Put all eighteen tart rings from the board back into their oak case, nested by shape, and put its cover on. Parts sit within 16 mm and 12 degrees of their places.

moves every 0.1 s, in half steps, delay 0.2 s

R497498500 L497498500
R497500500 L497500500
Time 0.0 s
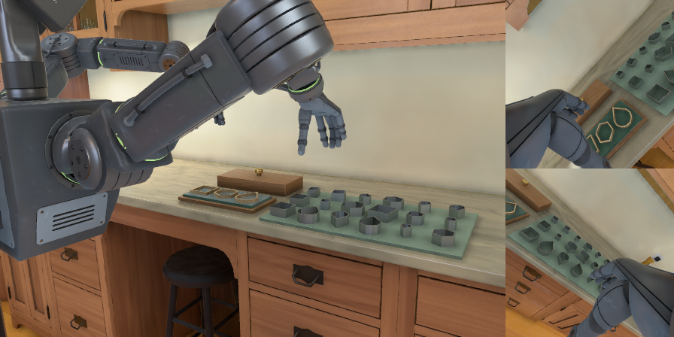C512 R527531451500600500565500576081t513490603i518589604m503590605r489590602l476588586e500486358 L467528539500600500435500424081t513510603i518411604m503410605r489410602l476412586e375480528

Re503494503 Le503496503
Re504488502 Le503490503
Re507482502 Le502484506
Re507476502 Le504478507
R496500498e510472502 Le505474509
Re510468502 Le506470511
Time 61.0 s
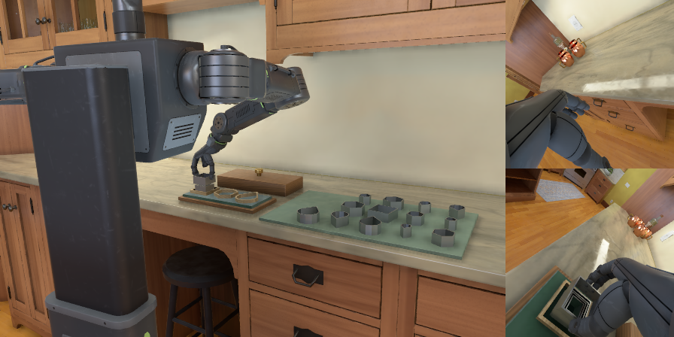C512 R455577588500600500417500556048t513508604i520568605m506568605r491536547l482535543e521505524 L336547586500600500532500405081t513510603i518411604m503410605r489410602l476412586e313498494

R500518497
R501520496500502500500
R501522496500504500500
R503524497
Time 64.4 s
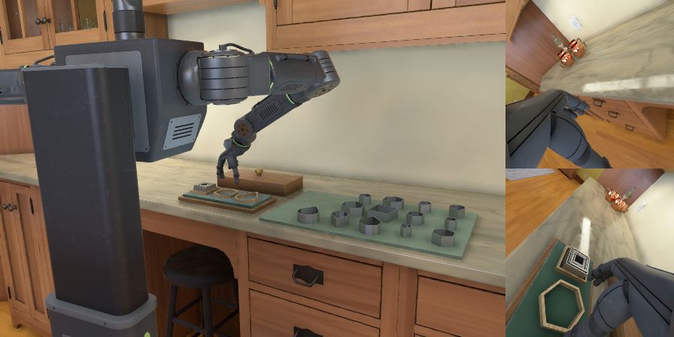C512 R476577577500600501437500578074t513496604i520582605m505582605r491534555l482533550e540497510 L336547585500600500532500405081t513510603i518411604m503410605r489410602l476412586e313498494

R633500427500554500500e563512379
R634500425499554499500
R634502425499552499500
R633502427499552499500
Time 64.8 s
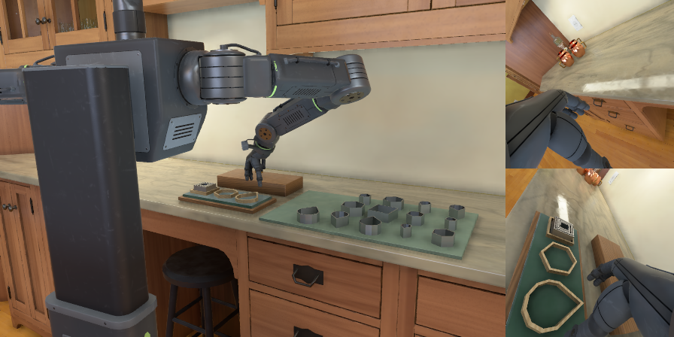C512 R497577565500600501462499593074t513496604i520582605m505582605r491534555l482533550e553501491 L336547586501600500532500405081t513510603i518411604m503410605r489410602l476412586e313498494

R633502427499552499500
R633500427499554499500
R633500427500554500500
R633500427500554500500
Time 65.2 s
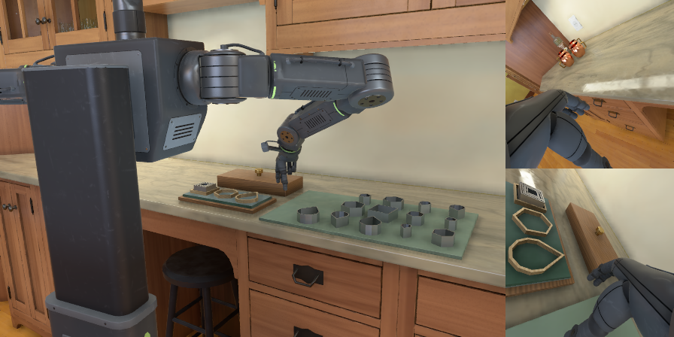C512 R521577552500600500495500600074t513496604i520582605m505582605r491534555l482533550e559502471 L336547585501600500532500405081t513510603i518411604m503410605r489410602l476412586e313498494

R632502425499552499500e499490407
R632500425499552499500
R632500425499552499500
R632502428500552500500
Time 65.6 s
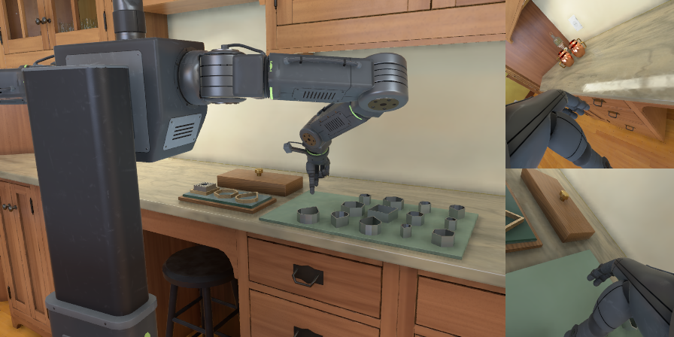C512 R540577542499600501521500598074t513496604i520582605m505582605r491534555l482533550e560502453 L337547585500600500532500405081t513510603i518411604m503410605r489410602l476412586e312498494

R630508427500550500500
R626514431499546499500
R616522436500540497500
R596524447500532497500
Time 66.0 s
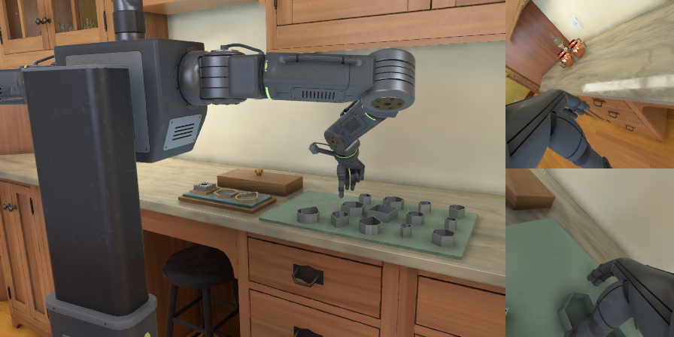C512 R564578529499600500551500586074t513496604i520582605m505582605r492534555l482533550e558501441 L337547585500600500532500405081t513510603i518411604m503410605r489410602l476412586e313498494

R572522458500522497500
R547514473500514500500
hold
hold
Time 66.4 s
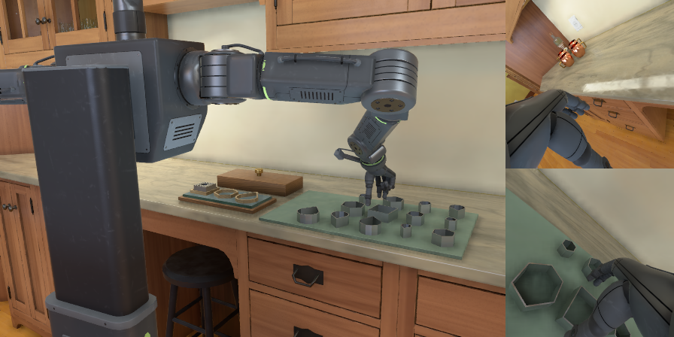C512 R581581520500600500567500574074t513496604i520582605m505582605r492534555l482533550e557501436 L337547585500600500532500405081t513510603i518411604m503410605r489410602l476412586e313498494

hold
hold
hold
hold
hold
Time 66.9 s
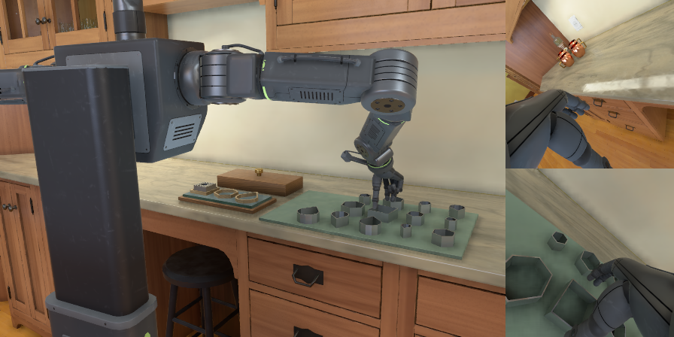C512 R584582518500600500569500572074t513496604i520582605m505582605r492534555l482533550e557501436 L337547585500600500532500405081t513510603i518411604m503410605r489410602l476412586e313498494

R497498500
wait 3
R500512497e499516499 Le500514500
R501524496
R501530496
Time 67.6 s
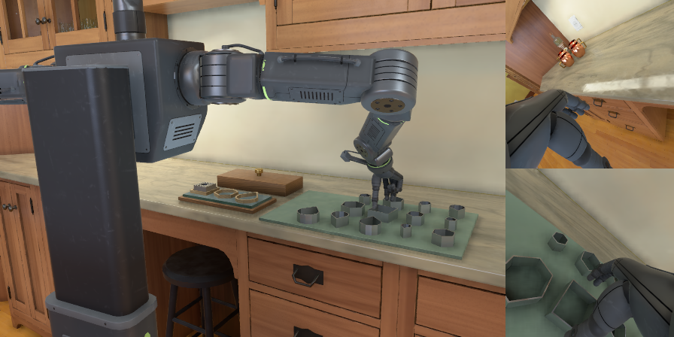C512 R583582518500600500569500572074t513496604i520582605m505582605r491534555l482533550e557501436 L337547585500600500532500405081t513510603i518411604m503410605r489410602l476412586e313498494

R501528499t500504500i500498500m500498500
R501522499t500509500i500492500m500492500
R499516499t500513500i500489500m500489500
R500510497i500489500m500489500
